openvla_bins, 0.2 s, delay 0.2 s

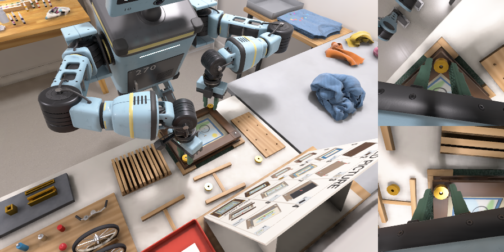R -11 107 768, 2 66 75, -70 -53 48, 33. L 90 -88 938, 2 65 76, 90 32 -30, 33. Base. Camera 706, -1 -66 -75

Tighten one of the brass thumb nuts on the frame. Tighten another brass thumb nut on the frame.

128 128 127 127 71 63 75 128 128 128 126 72 64 76 128 128 128
